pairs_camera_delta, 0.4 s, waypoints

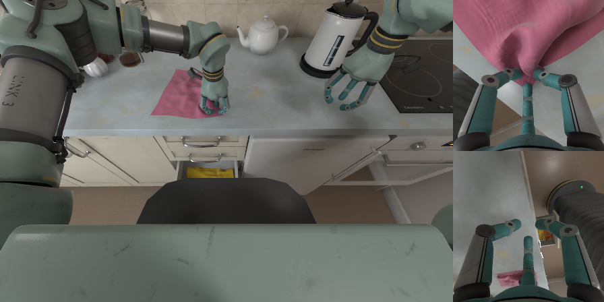R 327 -147 483, 0 49 87, -68 64 -36, 29, tips 0 -23 147, 19 11 146, -20 11 146. L -38 -159 621, 0 42 91, 5 -91 42, 22, tips 0 18 147, 17 -11 147, -15 -11 147. Base. Head 0 60. Camera 1386, 0 -50 -87

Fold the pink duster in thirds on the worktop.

R: position x=+0 y=+0 z=+1 grip=+1 thumb thumb_x=+0 thumb_y=+0 thumb_z=+1 index index_x=+0 index_y=+0 index_z=+0 middle middle_x=+0 middle_y=+0 middle_z=+1 | L: position x=+63 y=+17 z=-5 rotation rx=-0.3 ry=-4.7 rz=-9.0 grip=+7 thumb thumb_x=+0 thumb_y=+0 thumb_z=+0 index index_x=+0 index_y=-2 index_z=+1 middle middle_x=-8 middle_y=-3 middle_z=+3 | base forward=+0 left=+0 turn_left=+0.0
